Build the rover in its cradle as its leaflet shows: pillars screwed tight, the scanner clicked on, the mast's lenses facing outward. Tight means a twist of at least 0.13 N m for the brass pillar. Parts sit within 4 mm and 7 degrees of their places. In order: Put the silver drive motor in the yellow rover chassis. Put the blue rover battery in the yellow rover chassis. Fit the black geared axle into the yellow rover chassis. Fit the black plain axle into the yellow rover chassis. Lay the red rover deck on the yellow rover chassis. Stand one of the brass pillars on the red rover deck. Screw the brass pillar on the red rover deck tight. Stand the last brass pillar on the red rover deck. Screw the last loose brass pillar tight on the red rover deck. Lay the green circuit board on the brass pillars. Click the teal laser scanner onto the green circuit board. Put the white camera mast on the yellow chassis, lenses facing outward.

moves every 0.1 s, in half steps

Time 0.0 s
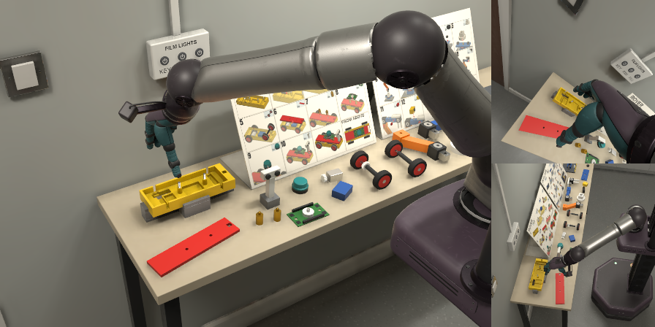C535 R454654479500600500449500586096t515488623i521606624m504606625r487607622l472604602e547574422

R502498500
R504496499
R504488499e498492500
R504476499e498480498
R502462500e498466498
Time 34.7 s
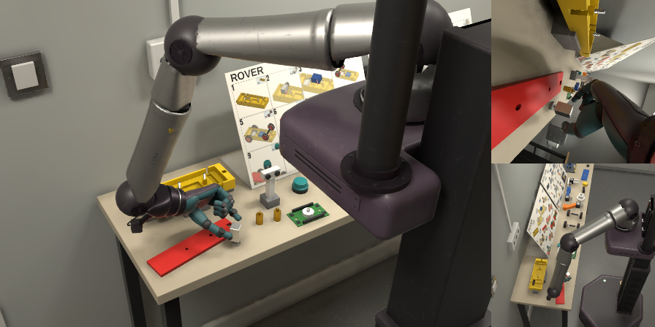C535 R486705486580556476529500596030t515515625i515578626m507543574r490540566l479539559e473594470

R500510500495500483500
hold
hold
hold
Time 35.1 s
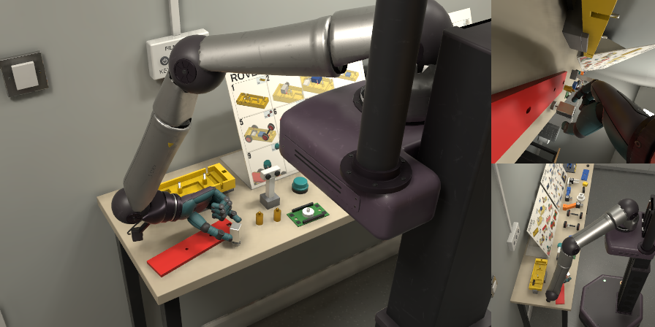C535 R485707486585547475529500596030t515515625i515578626m507543574r490540566l479539559e475600469

hold
R502506500500498500500t500505500i500495500
R504512499500496498500
R504512499t500505500i500495500
Rt500503499i500497499
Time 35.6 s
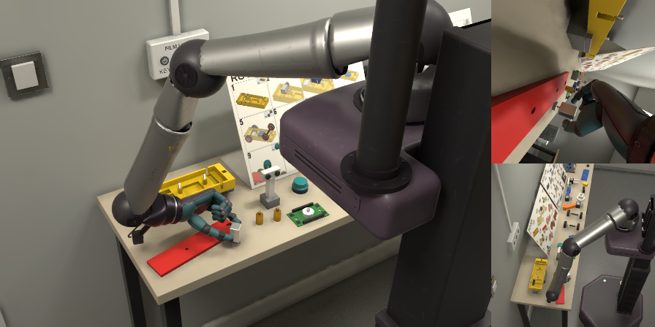C535 R486708486585546475528500596024t515519625i515574626m507543574r490540566l479539559e475602468

Rt500508498i501491498m500500499r500500499l500501499
Rt500503500i500497500m499500500r499500500l500501500
Rt500506499i501493499m500500498r500501498l500500499
Rt500497501i500504501m500500501r500500501l500500501
Rt500502501i500497501
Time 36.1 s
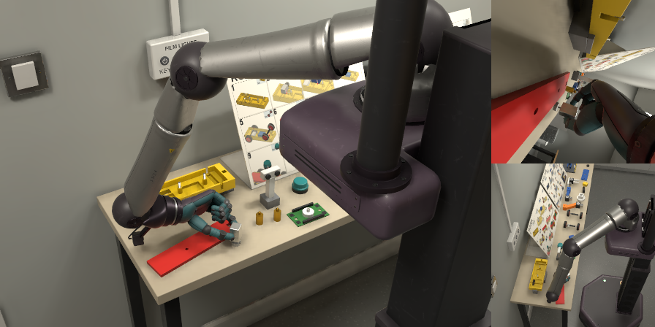C535 R486708486586546476527500596014t515526624i516567624m506543572r490540565l479539559e475603468

Rt500502501i499499501
Rt500504500i499496500
Rt500506500i500494500
hold
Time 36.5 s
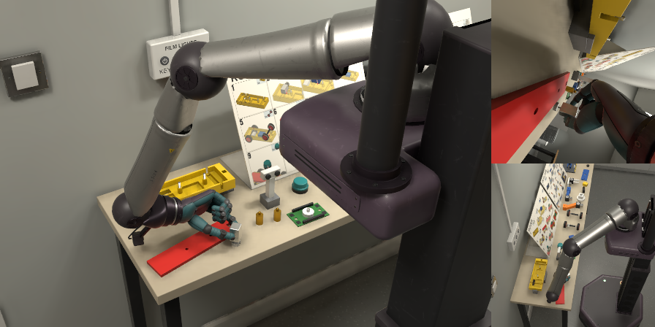C535 R486708486586546476527500596012t515527624i515566626m507543574r490540566l479539560e475603468

Rt500501500i500498500
Rt500507498i501493498m500500499r500500499l500500499
Rt501513496i502487495m500500497r500500497l500500497
Rt502518494i503483494l501500497
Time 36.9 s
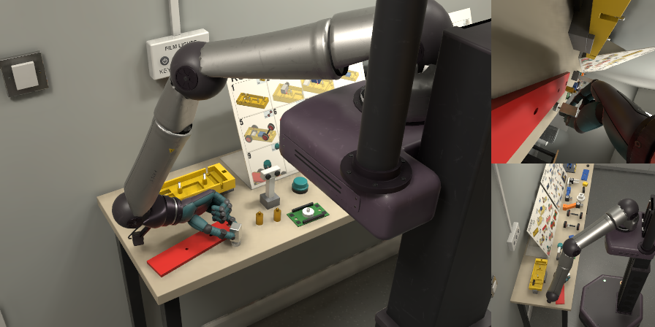C535 R486708486586546476527500596009t515529625i515564626m507543574r490540566l478539559e475603468

Rm500500497r500500497
Rt501518494i502483494m500500497r500500497l501501498
Rm500500497l501500498
Rm500500497r500500497l500500498
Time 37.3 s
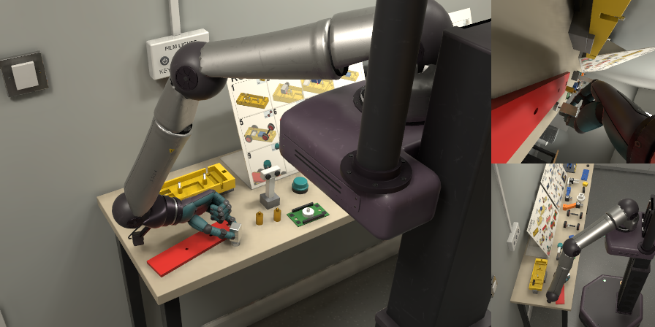C535 R486708486586546476527500596008t515530624i515563625m507543569r490540561l479540556e475603468

Rm500500497r500500497l500500498
hold
Rm500500497r500501497l500501498
R502496500
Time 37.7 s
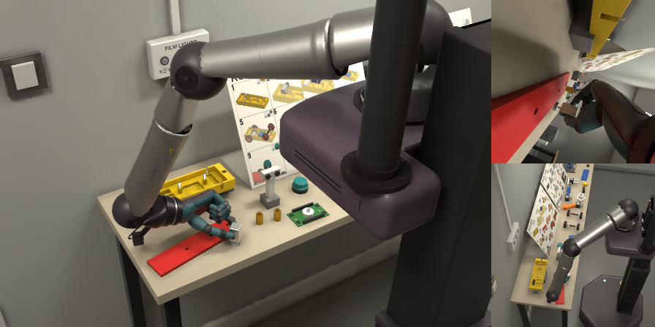C535 R486708486586546476527500596008t515530624i515563625m507543566r491540558l479540553e475603468

R502480500
R500458502503500504500m500501498r499501499l500501498
R493434507504506513500
R482420515509512527500e487382531
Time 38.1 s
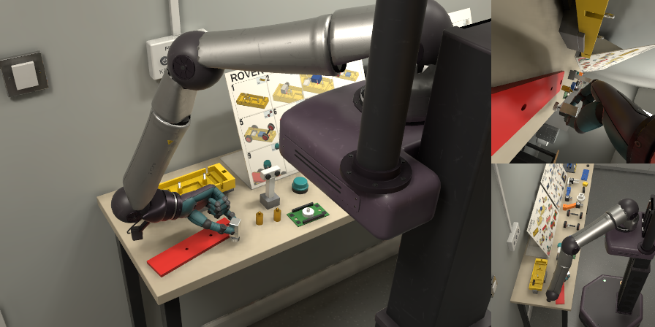C535 R485704486585548476527500596009t515530624i515563625m507544563r490541557l478542551e474597469

R472430525513522540500m500501499r500502499e496376537
R465448532517526550500
R461468535522530555500
R460478537524532559500
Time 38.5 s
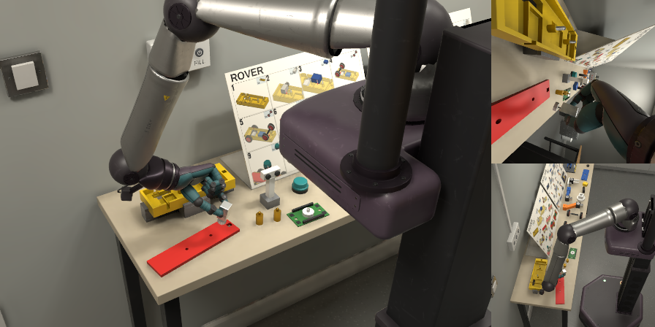C535 R479695490567569472539500592009t515530624i515563625m507545562r490543556l478542551e474578475

R458484536528532558500
R459486534530532558500
R459486534534530555500
R459486532536530553500e501444484
